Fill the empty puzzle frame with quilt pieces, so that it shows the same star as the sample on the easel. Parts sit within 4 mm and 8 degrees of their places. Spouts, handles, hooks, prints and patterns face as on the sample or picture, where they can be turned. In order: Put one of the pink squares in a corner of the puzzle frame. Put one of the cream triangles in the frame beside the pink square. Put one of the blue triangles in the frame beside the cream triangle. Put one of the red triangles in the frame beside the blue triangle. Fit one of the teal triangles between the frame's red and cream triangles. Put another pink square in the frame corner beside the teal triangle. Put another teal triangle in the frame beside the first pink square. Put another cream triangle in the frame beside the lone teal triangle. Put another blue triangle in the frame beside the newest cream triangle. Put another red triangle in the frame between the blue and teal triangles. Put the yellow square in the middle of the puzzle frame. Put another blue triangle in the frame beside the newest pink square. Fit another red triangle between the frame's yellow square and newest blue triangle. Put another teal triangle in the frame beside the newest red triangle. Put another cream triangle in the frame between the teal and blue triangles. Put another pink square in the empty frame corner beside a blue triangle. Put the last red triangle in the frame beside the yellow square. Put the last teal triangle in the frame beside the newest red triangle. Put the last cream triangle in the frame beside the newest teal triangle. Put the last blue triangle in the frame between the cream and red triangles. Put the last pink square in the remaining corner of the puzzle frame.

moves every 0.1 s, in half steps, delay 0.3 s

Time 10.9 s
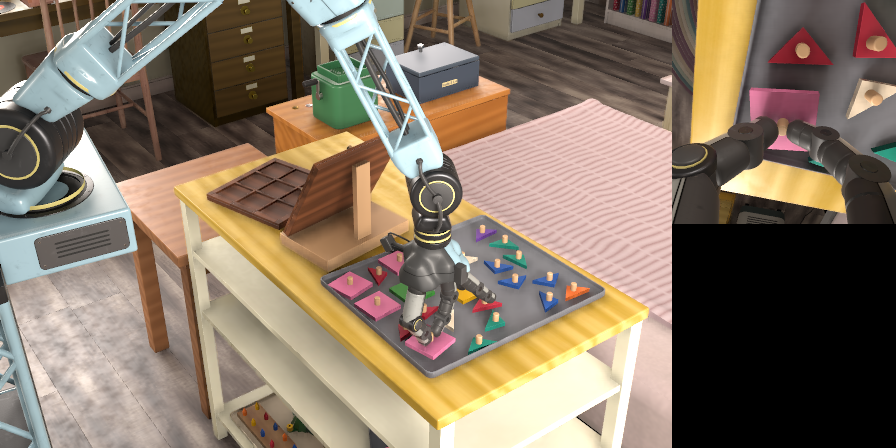C530 R530730554500600500569500572006t500483676i530626656m500512678r470625656e473562555

R538470596
R541478604
R542486610
R542490610500498500500
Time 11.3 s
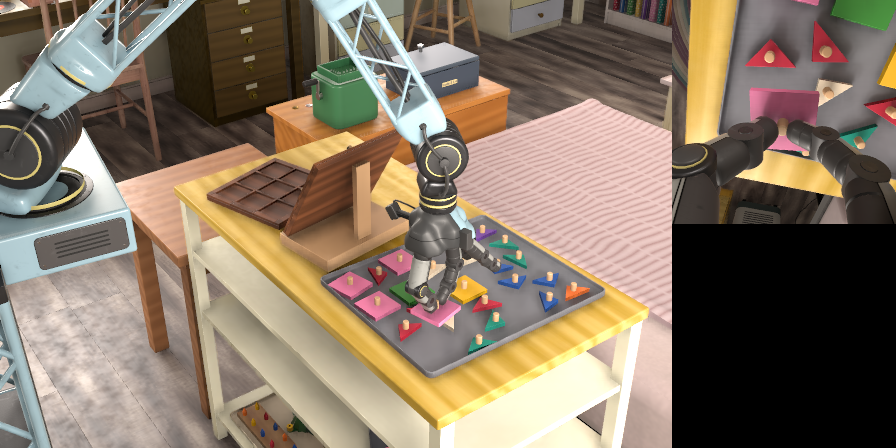C530 R534719564500600500569500572006t500483676i530626656m500512678r470625656e469556561

R540496611
R537500611
R536504613
R536504613
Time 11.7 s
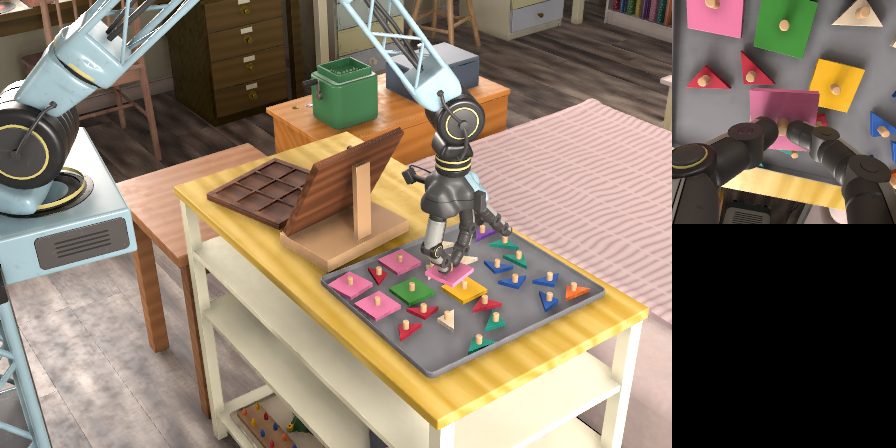C530 R542715586500600499569501572006t500483676i530626656m500512678r470625656e471558573

R533506613501498499500
R529508614
R526508614
R522510616
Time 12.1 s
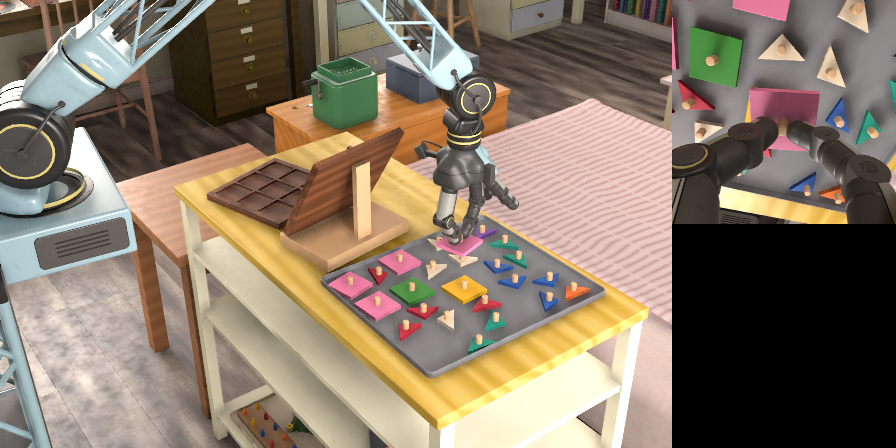C530 R549714609499600499569501572006t500483676i530626656m500512678r470625656e474564586

R516510616
R510510616500498500500
R505508616
R496508616501498499500
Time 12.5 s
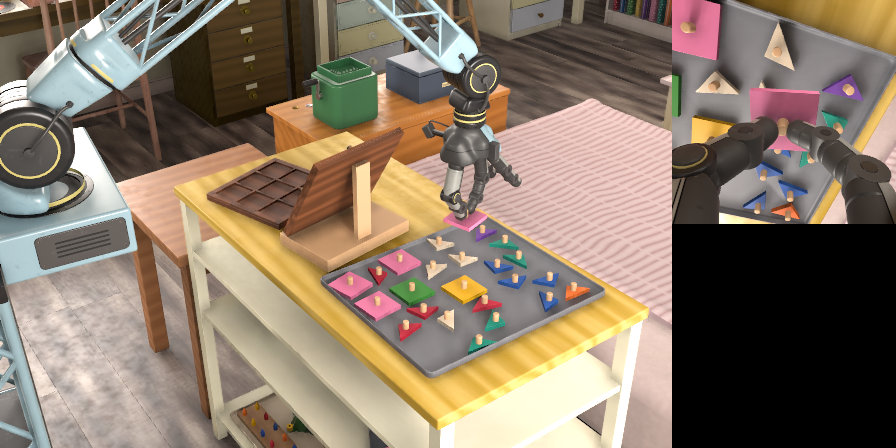C530 R554715633500600499568501573006t500483676i530626656m500512678r470625656e476571599

R482508613
R468506611
R455504607500498500500
R445502600
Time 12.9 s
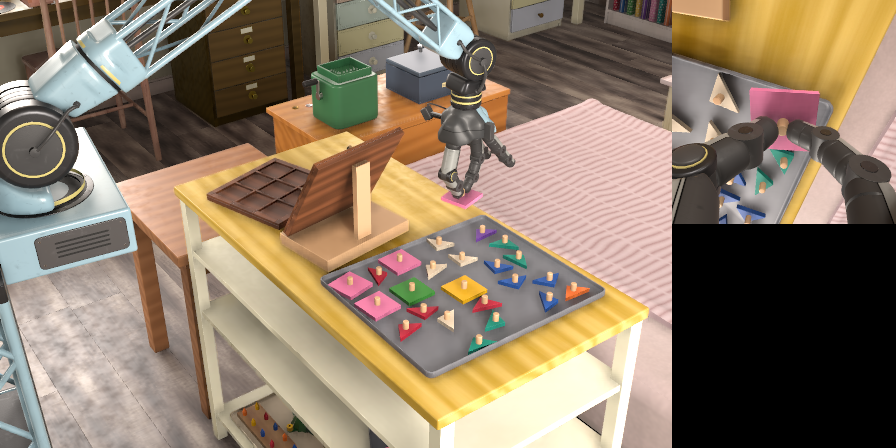C530 R554717656499600499568501574006t500483676i530626656m500512678r470625656e476580612

R432500590501498499500
R421500582
R411498572
R405500561501498501500
